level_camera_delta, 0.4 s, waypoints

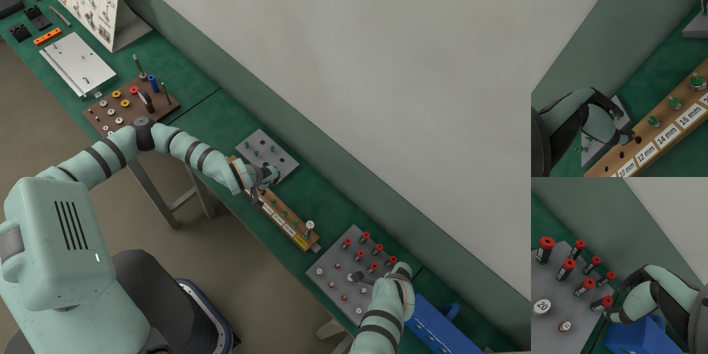R 311 934 189, 0 100 0, 72 0 69, 19, tips 13 17 104, 13 61 105, 5 37 63. L 7 960 458, 0 100 0, -73 0 -68, 17, tips 13 -18 105, 13 -60 106, 6 -37 62. Base. Camera 1836, 0 89 45, 100 0 0

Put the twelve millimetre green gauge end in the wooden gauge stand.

R500500501500500500500t500500500i500500500m500500500 L438489650500500500501t500500500i500500500m500500499 B500500500
